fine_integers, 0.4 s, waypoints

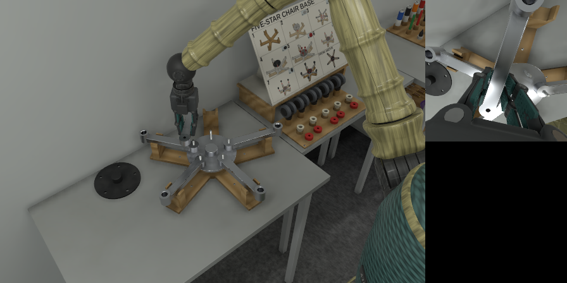R 638 -541 140, 1 1 -100, -100 10 -1, 29. Camera 502 416 1033, 4 -70 -71, -100 -1 -4
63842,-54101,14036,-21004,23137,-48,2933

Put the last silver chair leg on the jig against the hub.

58985,-59232,13402,-22546,21798,-70,1854
